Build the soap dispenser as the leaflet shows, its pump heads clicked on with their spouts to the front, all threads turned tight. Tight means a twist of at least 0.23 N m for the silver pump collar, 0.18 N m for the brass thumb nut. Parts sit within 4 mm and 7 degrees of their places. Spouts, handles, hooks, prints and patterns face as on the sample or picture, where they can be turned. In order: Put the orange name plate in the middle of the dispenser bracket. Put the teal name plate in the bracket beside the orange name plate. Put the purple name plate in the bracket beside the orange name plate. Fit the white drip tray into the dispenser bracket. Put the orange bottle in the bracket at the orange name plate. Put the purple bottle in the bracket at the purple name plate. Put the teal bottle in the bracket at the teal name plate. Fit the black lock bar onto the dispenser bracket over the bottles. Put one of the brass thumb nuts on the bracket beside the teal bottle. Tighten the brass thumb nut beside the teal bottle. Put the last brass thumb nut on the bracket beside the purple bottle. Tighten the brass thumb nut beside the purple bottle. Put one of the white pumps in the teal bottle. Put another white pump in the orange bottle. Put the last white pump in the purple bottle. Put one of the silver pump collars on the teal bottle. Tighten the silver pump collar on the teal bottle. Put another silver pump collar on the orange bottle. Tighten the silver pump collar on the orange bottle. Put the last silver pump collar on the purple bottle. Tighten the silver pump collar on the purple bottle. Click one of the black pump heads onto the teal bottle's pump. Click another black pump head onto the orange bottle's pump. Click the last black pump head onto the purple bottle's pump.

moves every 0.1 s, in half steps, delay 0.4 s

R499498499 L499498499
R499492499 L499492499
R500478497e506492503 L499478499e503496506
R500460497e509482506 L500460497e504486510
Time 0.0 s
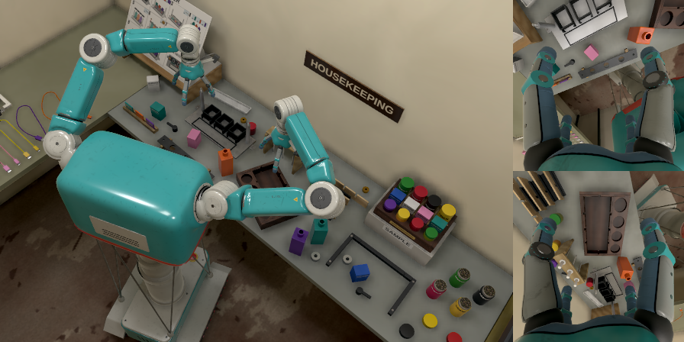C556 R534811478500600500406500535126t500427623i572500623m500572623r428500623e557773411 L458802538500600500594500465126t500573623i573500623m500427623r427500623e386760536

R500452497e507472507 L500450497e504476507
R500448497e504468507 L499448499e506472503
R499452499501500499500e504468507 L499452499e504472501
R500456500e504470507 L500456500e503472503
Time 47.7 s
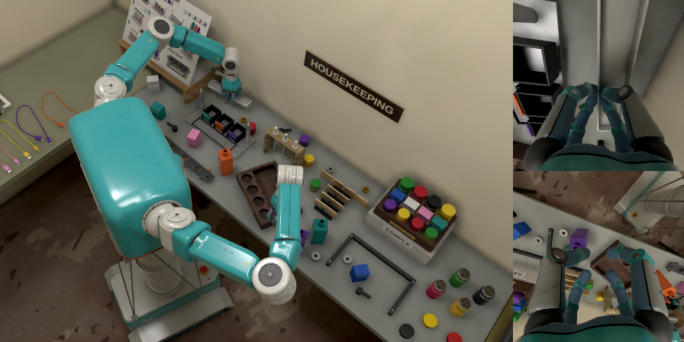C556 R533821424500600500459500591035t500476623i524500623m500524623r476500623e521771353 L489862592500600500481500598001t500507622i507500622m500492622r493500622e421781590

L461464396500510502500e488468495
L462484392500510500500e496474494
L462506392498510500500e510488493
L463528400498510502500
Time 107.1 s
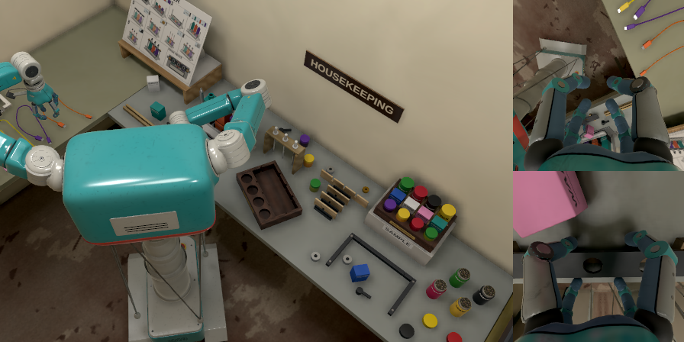C556 R444883521499600500504500400077t500455623i551500623m500545623r453500623e512810539 L332820523501600499412501548035t500524623i524500623m500476623r476500623e285761467

R502460499
R502476499
R499490498
hold
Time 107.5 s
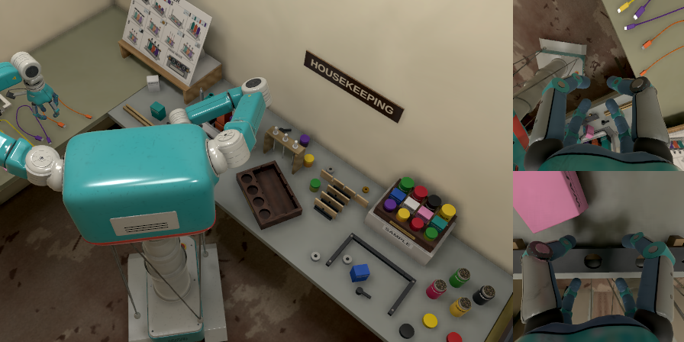C556 R444877521499600500504500400080t500453623i547500623m500547623r453500623e513806540 L332820523501600499412501548035t500524623i524500623m500476623r476500623e285761467

R499498498
R500498500500498500500
R498500501
R496500501500496500500
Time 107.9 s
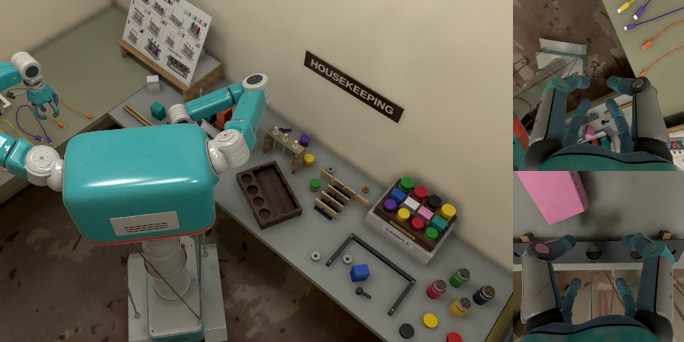C556 R444874521499600500504500400080t500453623i547500623m500547623r453500623e513804540 L332821523501600499412501548035t500524623i524500623m500476623r476500623e285761467

hold
hold
hold
R497514503499500498500
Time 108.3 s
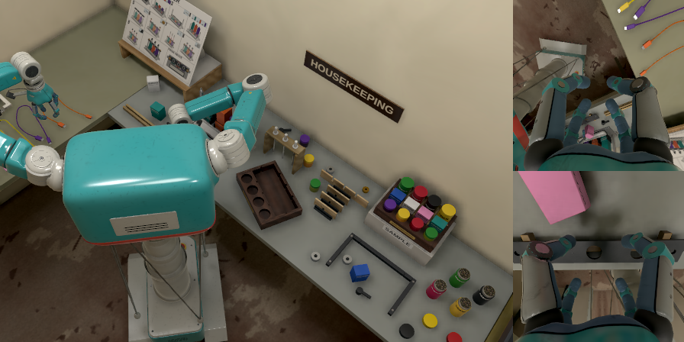C556 R444875522499600500505500400080t500453623i547500623m500547623r453500623e513804540 L332820523501600499412501548035t500524623i524500623m500476623r476500623e285761467

R493532506
R495538504
R498534501
R501518498
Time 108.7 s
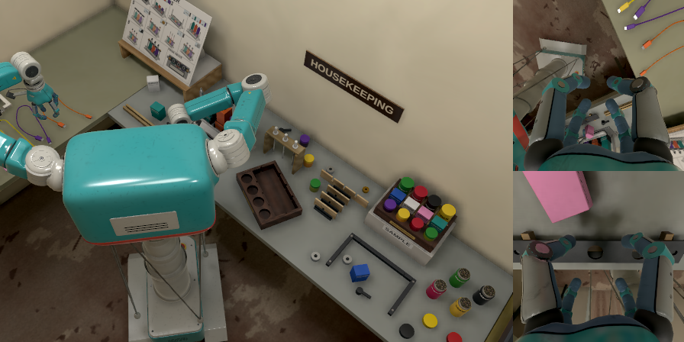C556 R444875522499600500507500400080t500453623i547500623m500547623r453500623e512805540 L332820523501600499412501548035t500524623i524500623m500476623r476500623e285761467

hold
hold
R500498500t500504500i496500500m500496500r504500500
R500500500t500505500i495500500m500495500r505500500
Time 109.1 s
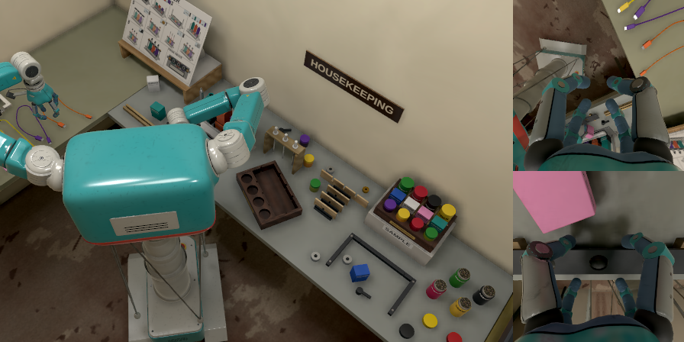C556 R443883523500600499507499400080t500453623i547500623m500547623r453500623e511810540 L332820523501600499412501548035t500524623i524500623m500476623r476500623e285761467

Rt500505500i495500500m500495500
Rt500505500i495500500m500495500r505500500
Rt500505500i495500500m500495500r505500500
Rt500505500i495500500m500495500r505500500
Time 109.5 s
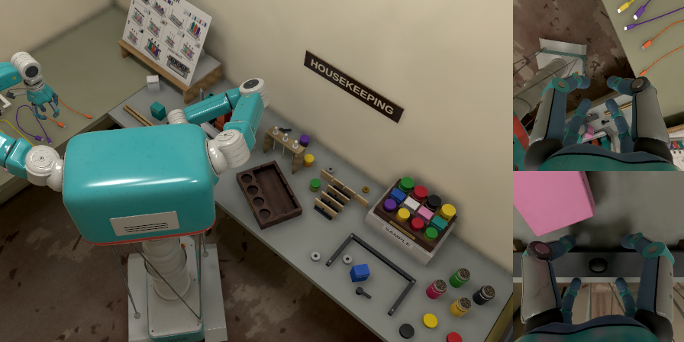C556 R443883523500600500507500400075t500456623i544500623m500544623r455500623e511810540 L332820523501600499412501547035t500524623i524500623m500476623r476500623e285761467

Rt500505500i495500500m500495500r505500500
Rt500505500i495500500m500495500r505500500
Rt500500501i495500500m500499500r505500500
Rt500503499i495500499m500495499r506500499
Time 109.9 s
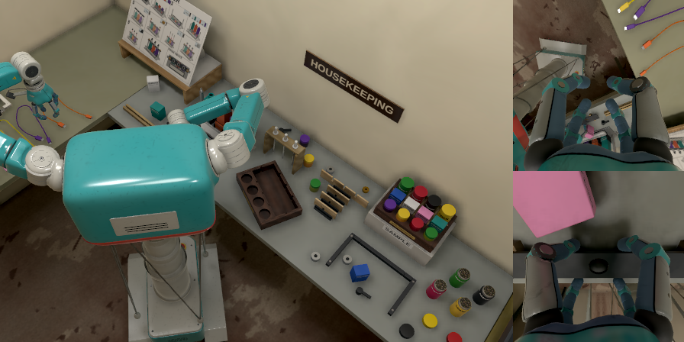C556 R443884523500600500507500400064t500462623i539500623m500539623r460500623e511810540 L332820523501600499412501547035t500524623i524500623m500476623r476500623e285761467

Rt500512496i484500495m500483495r517500495
Rt500521493i473500490m500472490r527500490
Rt500521492i471500488m500470488r530500488
Rt500520493i472500489m500472489r528500489
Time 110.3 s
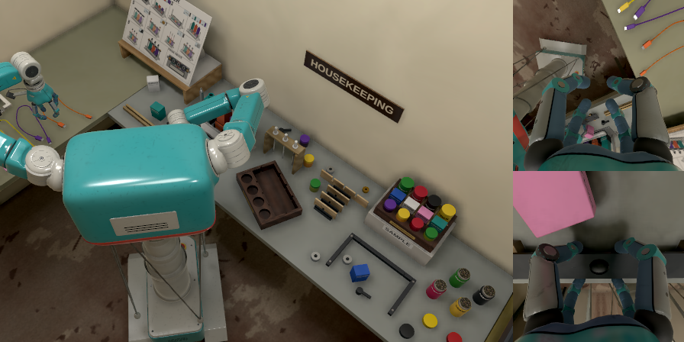C556 R443884523500600500507500400061t500463624i536500623m500537623r463500624e511810540 L332820523501600499412501547035t500524623i524500623m500476623r476500623e285761467

Rt500514495i481500492m500483493r517500493
Ri488500497m500491499r509500498
Rt500507499i488500496m500493500r507500499
Rt500504500i492500497m500495499r505500499
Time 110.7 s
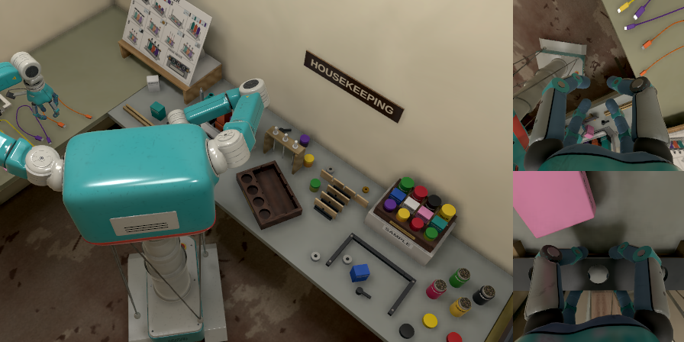C556 R443884523500600500507500400019t500481617i516500616m500514615r485500616e511810540 L332820523501600499412501548035t500524623i524500623m500476623r476500623e285761467

Rt500500499i500500498m500499498r502500498
Rt500497499i504500499m500502498r499500498
Rt500496500i505500500m500503499r497500499
Rt500495501i505500501m500504500r496500500
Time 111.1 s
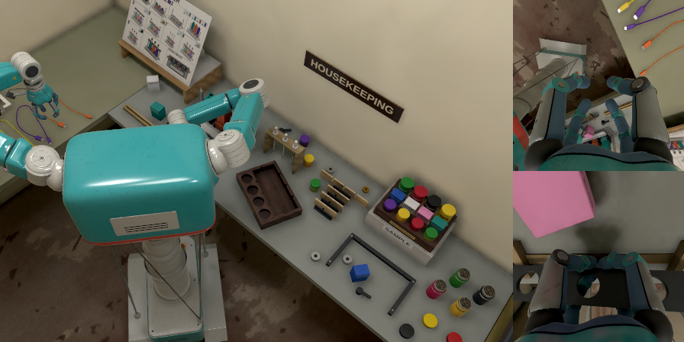C556 R443884523500600500507500400004t500489616i508500616m500507615r492500615e511810540 L332820523501600499412501547035t500524623i524500623m500476623r476500623e285761467

Rt500495501i505500501m500505501r496500501
Rt500483504i521500505m500519506r481500506
Rt500473506i536500506m500530508r469500508
Rt500475505i536500505m500530507r467500507
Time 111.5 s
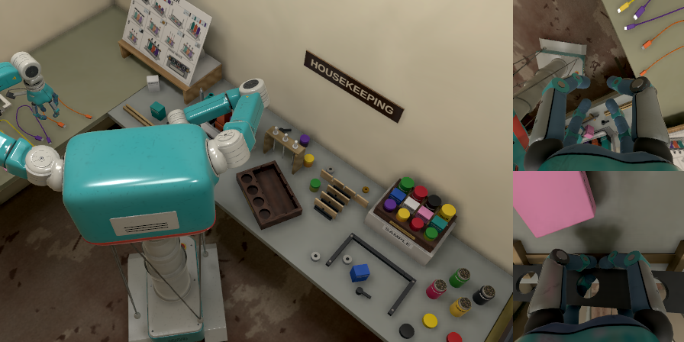C556 R443884523500600500507500400011t500485616i513500616m500509614r490500614e511810540 L332820523501600499412501547035t500524623i524500623m500476623r476500623e285761467

Rt500484503i521500502m500523504r478500504
Rt500492501i506500501r488500501
Ri498500500r496500500
Rr498500500
